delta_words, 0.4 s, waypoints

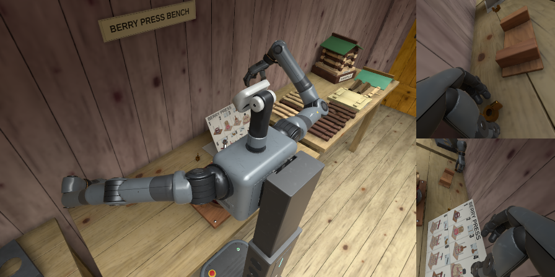R 242 654 1186, 0 100 0, -100 0 -4, 47, tips 17 15 124, 26 79 125, 6 78 124, -13 40 66. L -532 1032 750, 0 100 0, -52 0 -85, 45, tips 17 -16 124, 26 -77 125, 6 -78 124, -13 -40 67. Base. Camera 1057, -1 66 75, 100 1 0

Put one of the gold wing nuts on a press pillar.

R right 0 close 1t500500500i500500500m500500500r500500499 L down 8 tipaway 0 close 1t500499500i500502500m500501500r500500500 B500500500
